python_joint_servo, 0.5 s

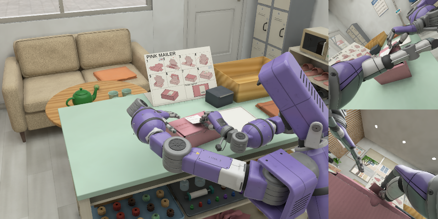R joints 113 18 -92 110 -22 -92 92, 629 46 921, 87 1 -50, 50 0 87, 0, tips 15 40 124, 21 52 124, 4 51 124, -12 49 121. L joints 132 42 -88 49 134 -76 -68, 666 232 910, 7 -20 -98, -31 93 -21, 96, tips 122 -1 31, 26 -141 100, 4 -150 105, -17 -143 100. Torso joints 252. Base. Camera -353 847 1679, 75 -45 -48, -52 -85 -1
right.servo_j([1.971, 0.307, -1.613, 1.916, -0.379, -1.612, 1.599])
right.gripper.move(0.000)
right.move_thumb(0.015, 0.040, 0.124)
right.move_index(0.021, 0.052, 0.124)
right.move_middle(0.004, 0.051, 0.124)
right.move_ring(-0.012, 0.049, 0.121)
left.servo_j([2.311, 0.729, -1.536, 0.853, 2.337, -1.324, -1.179])
left.gripper.move(0.096)
left.move_thumb(0.122, -0.001, 0.031)
left.move_index(0.026, -0.141, 0.100)
left.move_middle(0.004, -0.150, 0.105)
left.move_ring(-0.017, -0.143, 0.100)
torso.move(0.252)
base.move(0.000, 0.000, 0.000)

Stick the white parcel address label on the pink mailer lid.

right.servo_j([1.968, 0.307, -1.615, 1.919, -0.382, -1.615, 1.598])
right.move_thumb(0.015, 0.047, 0.122)
right.move_index(0.021, 0.046, 0.123)
right.move_middle(0.004, 0.047, 0.122)
right.move_ring(-0.012, 0.048, 0.121)
left.servo_j([2.311, 0.726, -1.536, 0.851, 2.336, -1.323, -1.178])
left.move_index(0.026, -0.140, 0.101)
